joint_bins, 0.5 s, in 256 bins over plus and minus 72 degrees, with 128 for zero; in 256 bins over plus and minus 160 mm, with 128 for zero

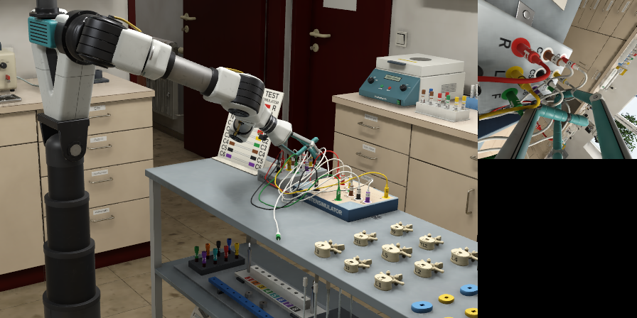R joints 68 24 -105 75 14 -62 103, 812 -150 74, 76 -23 -60, 59 -14 80, 33, tips 0 53 154, 7 5 198, -6 4 197. Torso joints 489. Base. Camera -838 -1829 763, 60 75 -28, 79 -62 2

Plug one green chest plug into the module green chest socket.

128 128 128 128 128 128 128 62 128 128 128 139 129 129 118 129 128 128 128 128 128
